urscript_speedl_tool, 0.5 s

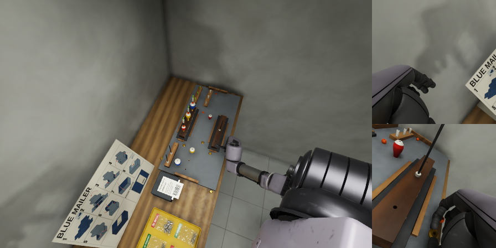R 248 972 395, -8 100 3, 47 1 89, 4, tips 15 32 109, 22 59 110, 5 43 74, -11 40 66, -27 37 59. L -434 592 -173, 0 100 0, 81 0 -58, 96, tips 15 12 123, 26 -105 124, 5 -106 125, -16 -106 122, -40 -102 103. Base. Head -54 60. Camera 987, 0 87 50, 100 0 0

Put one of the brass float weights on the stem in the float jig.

speedl(in_tool([0.000, 0.000, -0.001, 0.00, 0.00, 0.00]), a=5) # right
rq_move(252) # right
set_thumb([0.000, 0.006, 0.001]) # right
set_index([0.000, -0.004, 0.001]) # right
set_middle([0.000, 0.000, -0.008]) # right
set_ring([0.000, 0.003, -0.008]) # right
set_little([0.000, 0.002, -0.007]) # right
speedl(in_tool([0.000, 0.000, 0.000, 0.00, 0.00, 0.00]), a=5) # left
rq_move(0) # left
set_thumb([0.000, 0.000, 0.000]) # left
set_index([0.000, 0.000, 0.000]) # left
set_middle([0.000, 0.000, 0.000]) # left
set_ring([0.000, 0.000, 0.000]) # left
set_little([0.000, 0.000, 0.000]) # left
set_base([0.000, 0.000, 0.000])
set_head([0.00, 0.00])
